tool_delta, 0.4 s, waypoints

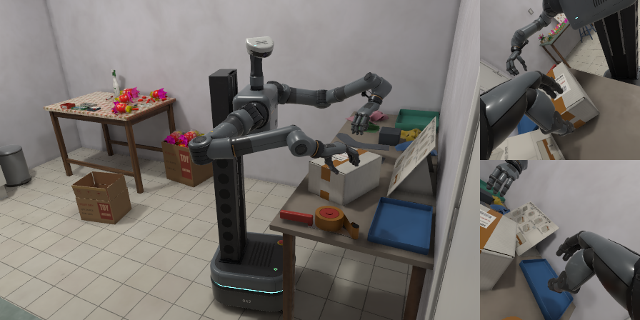R 361 577 1210, 48 87 10, 85 -49 17, 52, tips 17 12 123, 27 81 125, 6 81 124, -16 81 121. L 548 584 1615, -7 100 -6, 77 9 63, 66, tips 17 -5 124, 27 -88 125, 6 -88 125, -16 -88 121. Base. Camera 820, -2 40 91, 100 5 0

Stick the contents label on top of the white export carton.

R500500500500500500499t500500500i500500500m500499500r500499500 L500542467514500500501t500500500i500500500m500500500r500500500 B500500500
